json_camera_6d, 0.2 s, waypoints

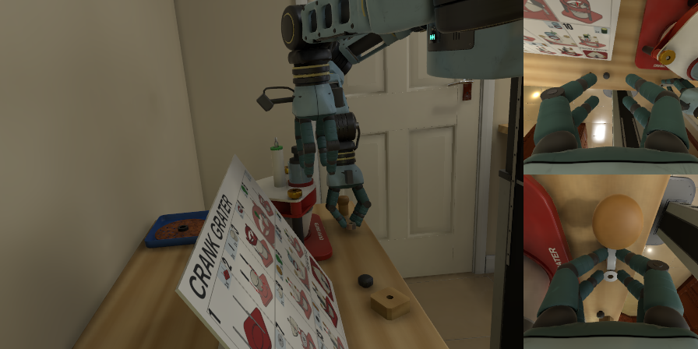R 209 108 968, 11 99 8, 99 -12 3, 8, tips 19 -10 130, 19 14 131, -19 16 132, -19 -17 132. L 94 -19 687, 10 96 27, -5 -26 96, 37, tips 18 27 131, 19 -26 130, -19 -26 131, -19 26 131. Base. Camera 414, -10 -96 -27
{"right": {"position": [0.209, 0.108, 0.968], "rotation": [-0.041, -0.074, 0.996, 0.993, -0.117, 0.032], "gripper": 0.008, "thumb": [0.019, -0.010, 0.130], "index": [0.019, 0.014, 0.131], "middle": [-0.019, 0.016, 0.132], "ring": [-0.019, -0.017, 0.132]}, "left": {"position": [0.094, -0.019, 0.687], "rotation": [-0.993, 0.112, -0.022, -0.051, -0.264, 0.963], "gripper": 0.037, "thumb": [0.018, 0.027, 0.131], "index": [0.019, -0.026, 0.130], "middle": [-0.019, -0.026, 0.131], "ring": [-0.019, 0.026, 0.131]}, "base": [0.000, 0.000, 0.000]}

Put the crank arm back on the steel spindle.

{"right": {"position": [0.204, 0.026, 0.943], "rotation": [-0.042, -0.082, 0.996, 0.993, -0.116, 0.032], "gripper": 0.000, "thumb": [0.019, 0.008, 0.122], "index": [0.019, -0.013, 0.116], "middle": [-0.019, -0.016, 0.115], "ring": [-0.019, 0.014, 0.115]}, "left": {"position": [0.126, 0.032, 0.704], "rotation": [-0.808, 0.233, -0.541, -0.581, -0.162, 0.798], "gripper": 0.038, "thumb": [0.018, 0.027, 0.131], "index": [0.019, -0.027, 0.131], "middle": [-0.019, -0.028, 0.131], "ring": [-0.019, 0.027, 0.131]}, "base": [0.000, 0.000, 0.000]}
